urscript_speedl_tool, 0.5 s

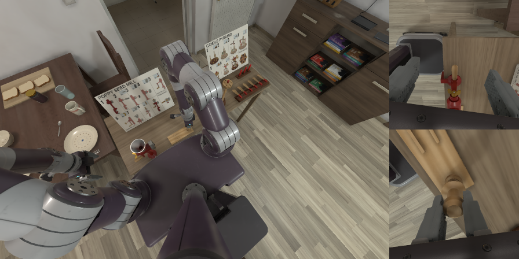R -43 818 354, 0 100 0, -23 0 97, 27. L -461 630 55, 0 100 0, -41 0 91, 94. Base. Camera 912, 0 93 36, 100 0 0

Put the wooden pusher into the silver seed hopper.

speedl(in_tool([0.051, 0.005, -0.127, 0.00, 0.00, -0.07]), a=5) # right
rq_move(210) # right
speedl(in_tool([0.000, 0.000, 0.000, 0.00, 0.00, 0.00]), a=5) # left
rq_move(0) # left
set_base([0.000, 0.000, 0.000])
